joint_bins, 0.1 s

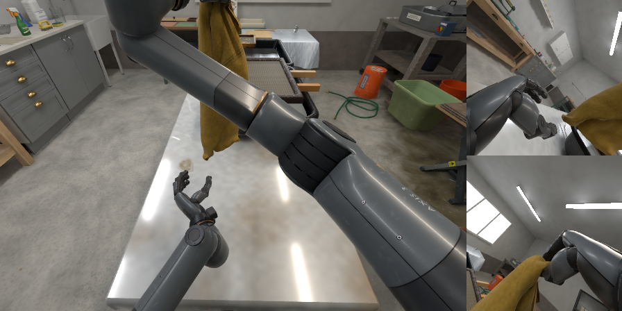R joints 89 3 -42 59 -34 -101 65, 681 17 1382, 68 -53 -51, 40 -32 86, 0, tips 15 35 123, 24 50 125, 6 52 127, -13 48 121. L joints -4 10 -33 115 106 61 -18, 571 113 934, 98 -21 0, -21 -98 1, 57, tips 17 -10 124, 27 -83 124, 6 -83 125, -16 -84 121. Torso joints 661. Base. Head 0 42. Camera 134 0 1422, 74 0 -67, 0 -100 0

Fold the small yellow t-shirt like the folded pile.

128 128 128 127 128 128 128 0 128 128 128 128 128 128 128 128 128 128 128 128 131 132 127 126 130 127 134 150 128 128 128 128 128 128 128 128 128 128 128 128 128 128 128 128 128 128
